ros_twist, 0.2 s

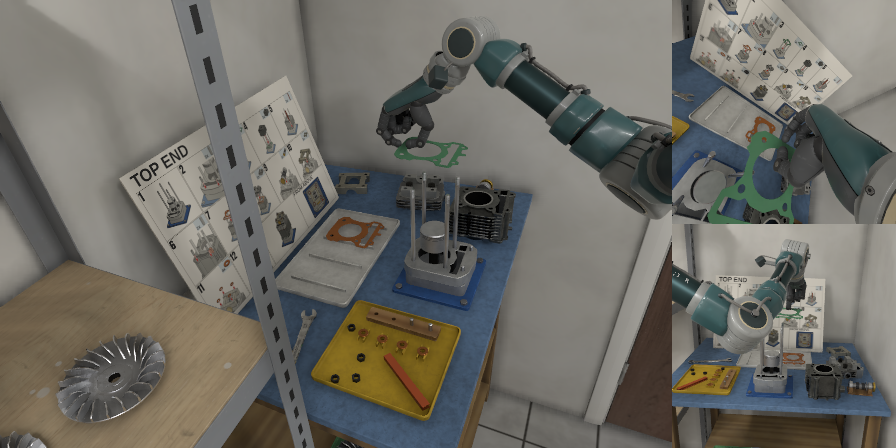R 476 -546 1048, 3 0 -100, 100 -4 3, 1, tips 18 34 107, 19 56 108, 6 44 66, -10 41 59, -21 40 54. Base. Camera 206 216 1443, 41 -72 -57, -90 -43 -10

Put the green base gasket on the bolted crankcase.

twist: {linear: {x: -0.127, y: -0.085, z: -0.031}, angular: {x: 0.00, y: 0.00, z: 0.00}}
gripper: {position: 0.000}
thumb: {thumb_x: 0.000, thumb_y: 0.000, thumb_z: 0.000}
index: {index_x: 0.000, index_y: 0.000, index_z: 0.000}
middle: {middle_x: 0.000, middle_y: 0.000, middle_z: 0.000}
ring: {ring_x: 0.000, ring_y: 0.000, ring_z: 0.000}
little: {little_x: 0.000, little_y: 0.000, little_z: 0.000}
cmd_vel: {linear: {x: 0.000, y: 0.000}, angular: {z: 0.00}}
